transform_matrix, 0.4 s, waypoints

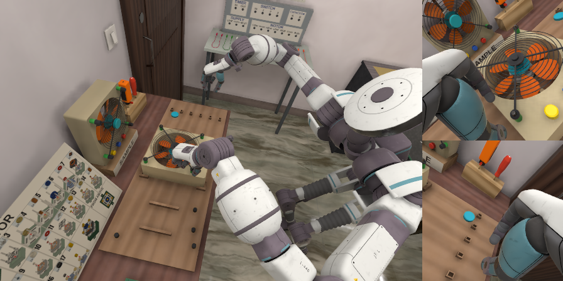R 620 -490 1016, -1 -1 -100, 94 -35 0, 13, tips 22 34 153, 23 82 154, 9 54 93. L 787 -51 971, -3 -6 -100, -76 65 -2, 28, tips 21 -21 153, 22 -86 155, 9 -54 92. Base. Camera 860 443 1697, -20 -64 -74, -98 17 11
right matrix: 0.352 0.936 -0.005 0.620 0.936 -0.352 -0.007 -0.490 -0.008 -0.003 -1.000 1.016; gripper: 0.013; thumb: 0.022 0.034 0.153; index: 0.023 0.082 0.154; middle: 0.009 0.054 0.093
left matrix: -0.654 -0.756 -0.027 0.787 -0.754 0.655 -0.058 -0.051 0.062 -0.018 -0.998 0.971; gripper: 0.028; thumb: 0.021 -0.021 0.153; index: 0.022 -0.086 0.155; middle: 0.009 -0.054 0.092
base: 0.000 0.000 0.000

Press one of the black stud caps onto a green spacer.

right matrix: 0.352 0.936 -0.006 0.620 0.936 -0.352 -0.007 -0.490 -0.009 -0.003 -1.000 1.016; index: 0.023 0.081 0.154
left matrix: -0.650 -0.758 -0.055 0.774 -0.754 0.652 -0.080 0.010 0.097 -0.010 -0.995 0.941; gripper: 0.018; thumb: 0.021 -0.030 0.153; index: 0.023 -0.078 0.154
